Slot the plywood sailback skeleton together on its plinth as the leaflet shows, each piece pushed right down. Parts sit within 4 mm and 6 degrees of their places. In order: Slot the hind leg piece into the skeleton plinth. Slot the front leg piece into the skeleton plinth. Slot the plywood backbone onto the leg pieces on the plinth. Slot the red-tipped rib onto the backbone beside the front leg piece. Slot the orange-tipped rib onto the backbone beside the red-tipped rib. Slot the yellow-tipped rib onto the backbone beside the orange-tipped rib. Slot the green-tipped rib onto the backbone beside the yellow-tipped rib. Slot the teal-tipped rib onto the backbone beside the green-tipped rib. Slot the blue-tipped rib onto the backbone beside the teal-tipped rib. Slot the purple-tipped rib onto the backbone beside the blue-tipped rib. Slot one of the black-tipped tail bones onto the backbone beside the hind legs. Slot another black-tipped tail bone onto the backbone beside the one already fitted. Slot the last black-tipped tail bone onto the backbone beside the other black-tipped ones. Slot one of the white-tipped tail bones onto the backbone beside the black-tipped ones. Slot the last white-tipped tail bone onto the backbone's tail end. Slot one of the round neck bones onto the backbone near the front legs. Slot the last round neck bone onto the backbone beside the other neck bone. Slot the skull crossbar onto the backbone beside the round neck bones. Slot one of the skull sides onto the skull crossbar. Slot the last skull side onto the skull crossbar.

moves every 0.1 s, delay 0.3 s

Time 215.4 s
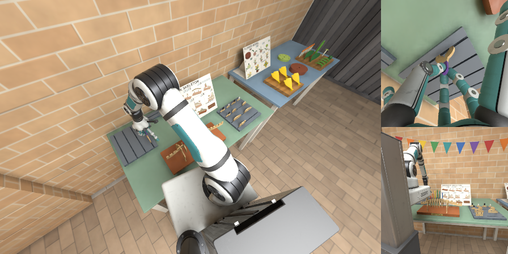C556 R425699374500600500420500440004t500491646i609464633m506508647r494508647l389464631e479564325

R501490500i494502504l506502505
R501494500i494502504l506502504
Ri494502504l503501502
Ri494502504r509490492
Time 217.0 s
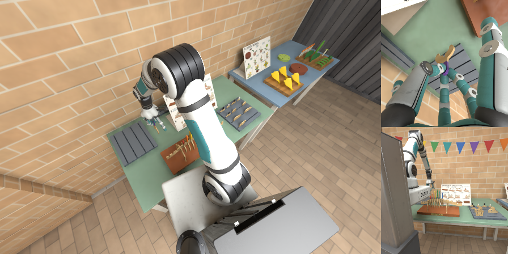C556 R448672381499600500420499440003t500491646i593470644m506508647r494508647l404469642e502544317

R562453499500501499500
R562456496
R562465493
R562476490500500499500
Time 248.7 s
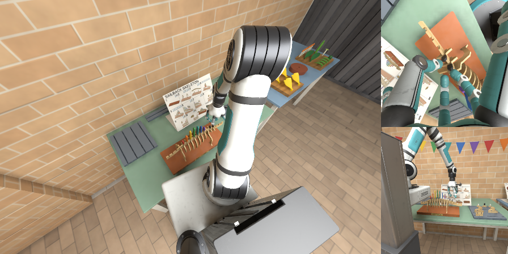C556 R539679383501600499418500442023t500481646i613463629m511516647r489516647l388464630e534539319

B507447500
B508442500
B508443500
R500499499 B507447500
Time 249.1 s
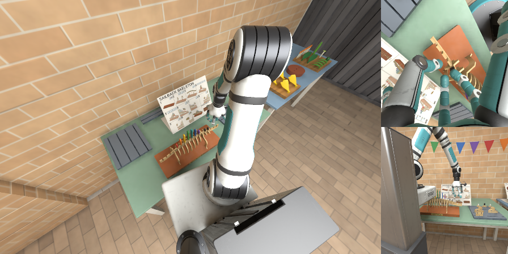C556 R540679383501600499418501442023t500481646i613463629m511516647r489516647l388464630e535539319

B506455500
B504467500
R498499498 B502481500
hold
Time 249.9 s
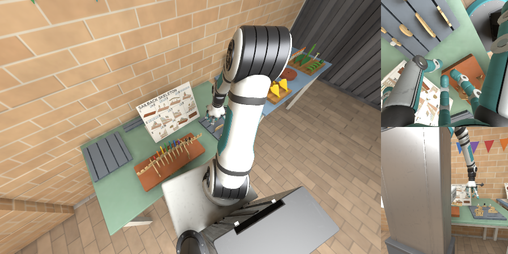C556 R539679383501600499418500442023t500481646i613463629m511516647r489516647l388464630e533539318

hold
hold
hold
R501500502500502500500
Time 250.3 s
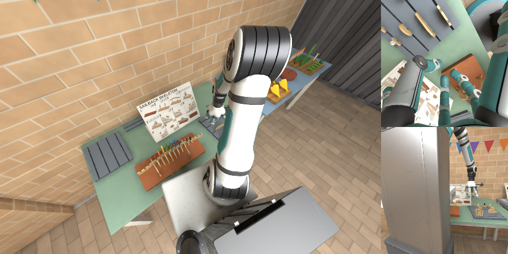C556 R539679383501600499418500442023t500481646i613463629m511516647r489516647l388464630e534539318

R503502507500506500500
R507507519500515500500
R511513533501525500500
R515521545501534500500
R518527553501541500500
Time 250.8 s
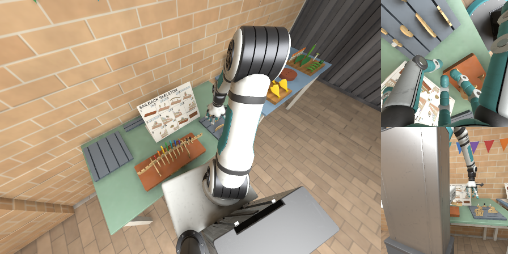C556 R540680386501600499415500448023t500481646i613463629m511516647r489516647l388464630e534541322

R520531556501544500500
R519532557501544500500
R519531556502544500500
R518529555502543500500
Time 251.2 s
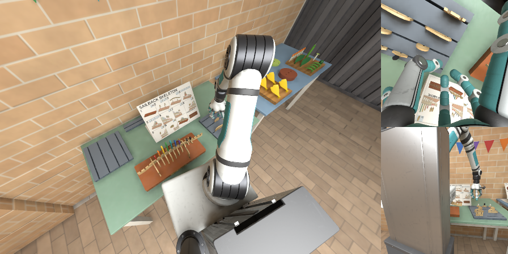C556 R547690406501600498400501500023t500481646i613463629m511516647r489516647l388464630e539555341

R516523548502537500500
R513516538501530500500
R508508524501519499500
R504503511502510499500
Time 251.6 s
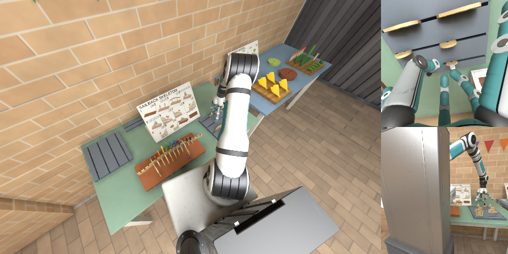C556 R554704430500600499420501560023t500481646i613463629m511516647r489516647l388464630e543577356

R501500503
hold
hold
hold
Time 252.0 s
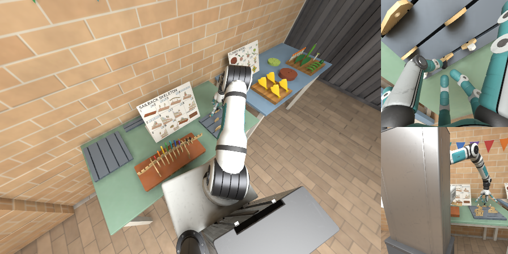C556 R558707439500600500438500578023t500481646i613463629m511516647r489516647l388464630e544584359

R499498499500500500500
hold
R499498499
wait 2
R500506500t500501501m499498500r501498500
R500513500500500501500t500504501m497495500r503496500
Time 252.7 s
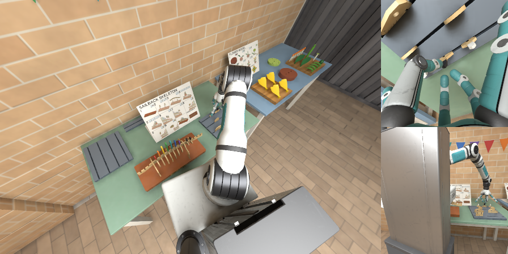C556 R557707440500600500438500578023t500481646i613463629m511516647r489516647l388464630e544584359

R500514499t500505500r503496500
R500509499t500506500m497495500r503495500
R500503499t500506500m496495500r503495500
Rt500506500m496495500r503495500
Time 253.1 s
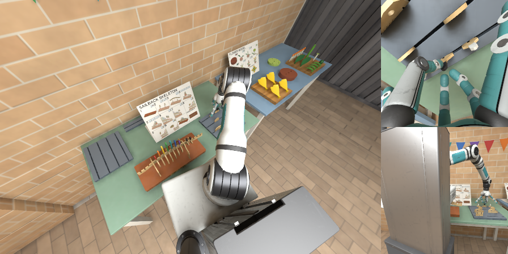C556 R557711440500600500438500578017t500483647i613463629m510513647r490514647l388464630e544586360

Rt500506499m496495499r504495499
R500499499t500502499m496494501r503496500
Rt500507496i498500502m495494496r504495496l501500501
Rt500512492i494502505m492490491r507491492l505501504
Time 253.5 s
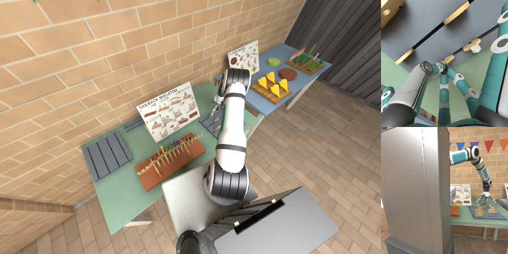C556 R557713440499600500438500578006t500490648i613463629m507509648r493509648l388464630e544588360

R500497499t500516490m491488488r509489490l506502505
R500494499i494502505r509490492l506502505
R500490499t500514491i494502505l506502505
R500487499t500513492i494502505r508490493l506502505
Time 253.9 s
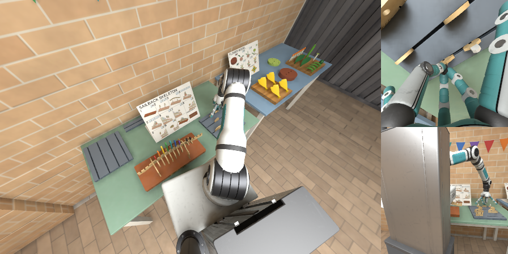C556 R557712440499600500438500578003t500491646i608465633m506508648r493508647l392465633e544587360

R500487499i494502504l506502504
R500491498i494502504l506502504
R499495499i493502504r507490493l507502504
Ri493502504l507502504
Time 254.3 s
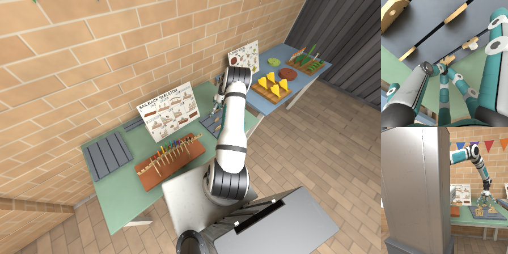C556 R558708440500600500438500578003t500491646i602467638m506508648r494508647l398467638e544585359

Ri493502504l507502504
Ri494502503l506502503
R500498498
R498496496500499500500
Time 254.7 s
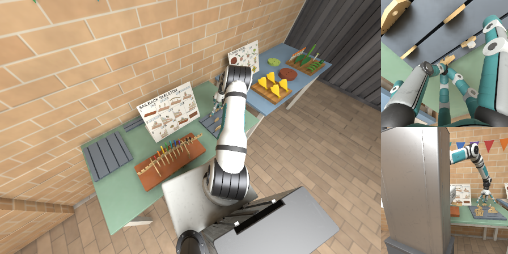C556 R557707440500600500438500578003t500491646i594470643m506508648r493508647l406470643e544584359

R495491491500496500500
R488481480500489500500
R480470468500482499500
R471460456501476499500i499500501m491487490
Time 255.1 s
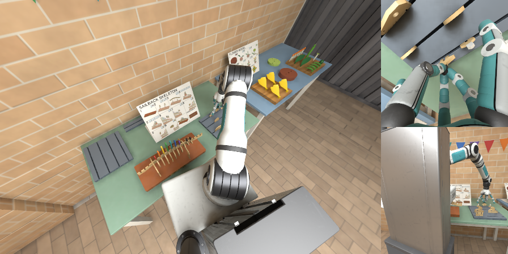C556 R556706438499600500435500576003t500491646i590471645m506508648r493508647l410471645e544582358

R465457448501472500500
R464461444500470500500
R464469444499469500500
R464481444499469500500
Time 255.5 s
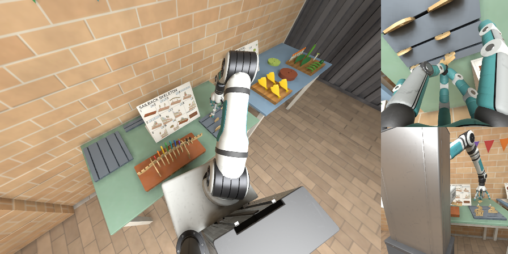C556 R545690421500600502414499551003t500491646i590471645m506508647r493508647l410471645e537560345

R464491444500469500500
R464497444500469500500
R464499444500470500500
R465499445500470500500m490486489r506491494
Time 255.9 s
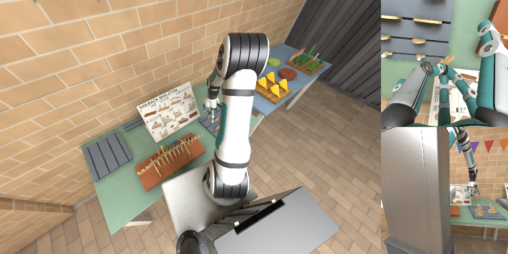C556 R529682397500600502400500506003t500491646i589471645m506508647r493508647l410471645e530544327

R466499446500470501500
R471501453499474501500
R477502462499479501500
R485504477500487501500
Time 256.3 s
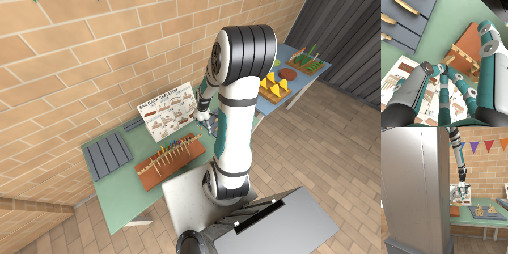C556 R514681374500600503408501461003t500491646i589471645m506508647r493508647l410471645e525536313

R493506488500494501500
R498504496
hold
hold
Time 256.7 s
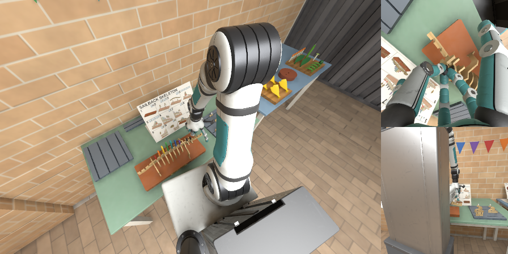C556 R507683363498600503418501442003t500491646i589471645m506508647r493508647l410471645e523535309

hold
hold
hold
R502500500
hold
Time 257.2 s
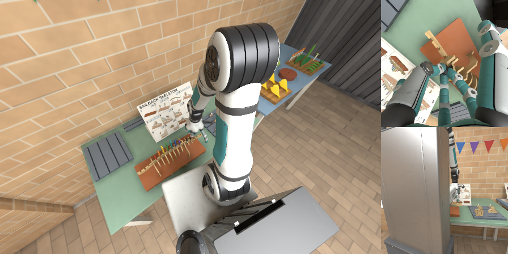C556 R506684362498600503418500442003t500491646i589471645m506508647r493508647l410471645e522535309

hold
R501500499
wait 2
R500500500
R499501501
Rm490485488r505492495
hold
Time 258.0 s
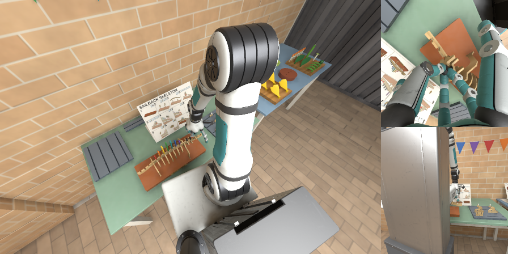C556 R507684363498600503418500442003t500491646i589471645m506508647r493508647l410471645e522535309

R501502499
R501505499
R501506499
R501505500
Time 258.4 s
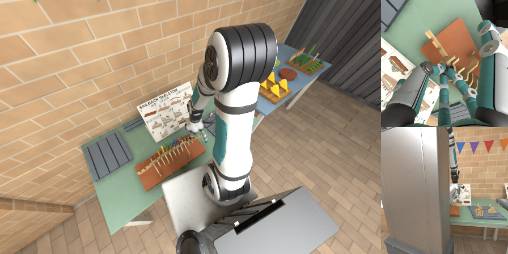C556 R506684363498600503418500442003t500491646i589471645m505508647r493508647l410471645e522535310

R501504500
R501505499
R501505499
R501505499
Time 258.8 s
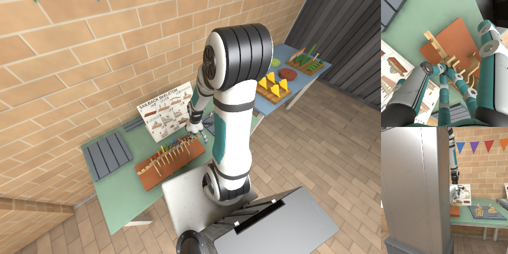C556 R506687363498600503418500442003t500491646i589471645m505508647r493508647l410471645e521537312

R501505500
R501505499
R501505499
R501505499
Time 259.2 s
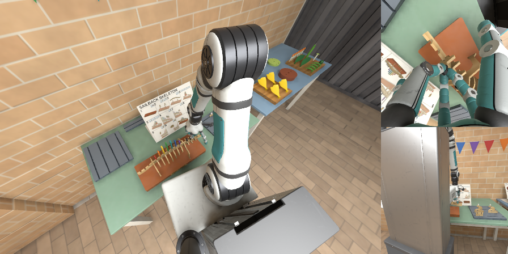C556 R506689363498600503418500442003t500491646i589471645m505508647r493508647l410471645e521537314

R501505500
R501505500
hold
hold
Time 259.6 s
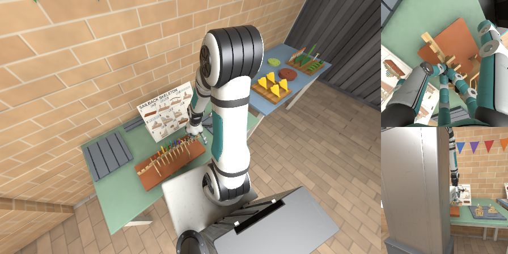C556 R506692363498600503418500442003t500491646i589471645m505508647r493508647l410471645e520539317

hold
R501500499t500511493m491487490r504494496
Rt500505497m496494496r502497498
Rt500499500m501500500r500501500
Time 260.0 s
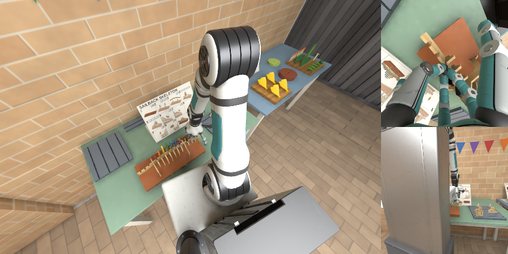C556 R506693363498600503418500442003t500491646i589471645m505508647r493508647l410471645e520539318

hold
Rm500501500r500501500
Rt500500499m500501499r499500499
Rt500498499m501502499r499501499
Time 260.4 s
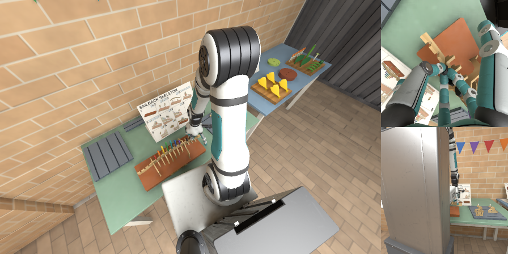C556 R506693363498600503418500442006t500489647i589471645m506509648r492509647l410471645e520539318

Rt500494500i506498497m504505500r497504500l495498497
Rt500490500i513496492m505506500r496506500l487496493
Rt500493501i513496492r497505500l487496492
Rt500497500i513496491r499503500l487496491
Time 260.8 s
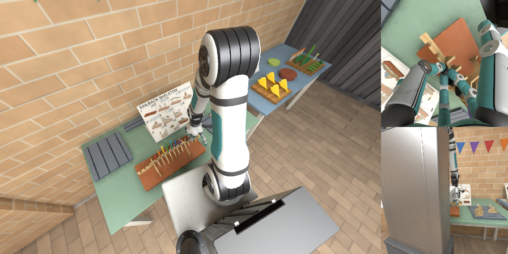C556 R506693363498600503418500442011t500487646i590470645m508511647r491511647l409471644e520539318

Ri512496491l489496491
Ri509497492l491497493
Ri506498495l494498495
hold
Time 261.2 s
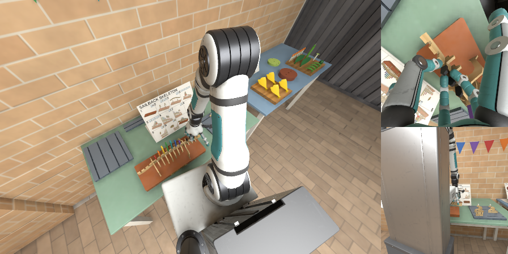C556 R506693363498600503418500442023t500481646i607465634m511516647r488515647l393465634e520539318

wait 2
R501498500
hold
R501497499
R501495499
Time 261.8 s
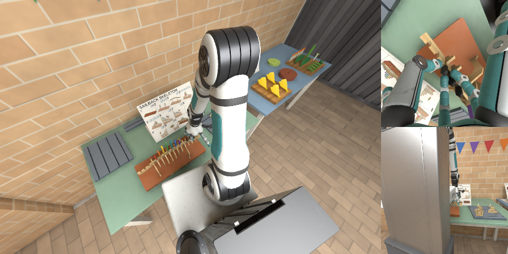C556 R506693363498600503418500442023t500481646i613463629m512516647r489515647l387463629e520539318

R501490499
R502485500
R505483506500504500500
R509486514500510500500
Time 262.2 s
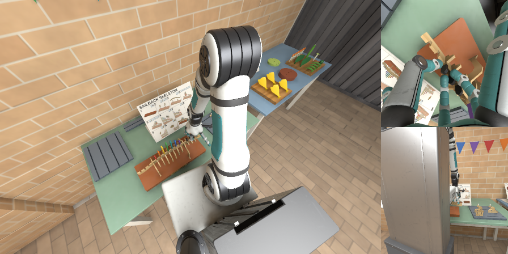C556 R506692363498600503418500442023t500481646i613463629m512516647r489515647l387463629e520538316

R516491527500518500500
R523497538499525499500
R527502546499530499500
R529506549499532500500
